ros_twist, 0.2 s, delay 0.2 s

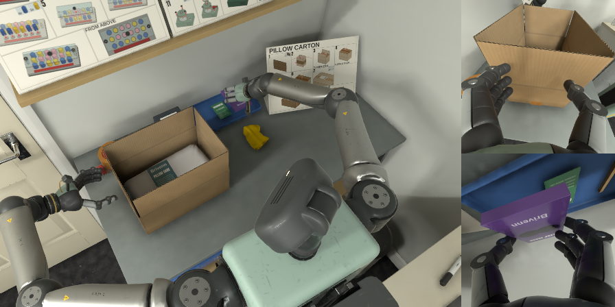R 835 -290 101, 66 1 -75, 17 97 16, 66, tips 0 -47 145, 23 48 147, 0 37 147, -23 36 146. L 585 345 226, 13 -92 -37, -99 -15 1, 89, tips 0 54 145, 23 -53 147, 0 -53 146, -23 -53 147. Camera -100 259 1258, 49 -27 -83, -48 -88 1

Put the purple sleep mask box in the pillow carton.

right_twist: {linear: {x: -0.118, y: 0.149, z: 0.196}, angular: {x: 0.03, y: 0.07, z: -0.10}}
right_gripper: {position: 0.048}
right_thumb: {thumb_x: 0.000, thumb_y: 0.000, thumb_z: 0.000}
right_index: {index_x: 0.000, index_y: 0.009, index_z: 0.001}
right_middle: {middle_x: 0.000, middle_y: 0.000, middle_z: 0.000}
right_ring: {ring_x: 0.000, ring_y: 0.000, ring_z: 0.000}
left_twist: {linear: {x: 0.000, y: 0.001, z: -0.001}, angular: {x: 0.00, y: 0.00, z: 0.00}}
left_gripper: {position: 0.090}
left_thumb: {thumb_x: 0.000, thumb_y: 0.000, thumb_z: 0.000}
left_index: {index_x: 0.000, index_y: 0.000, index_z: 0.000}
left_middle: {middle_x: 0.000, middle_y: 0.000, middle_z: 0.000}
left_ring: {ring_x: 0.000, ring_y: 0.000, ring_z: 0.000}
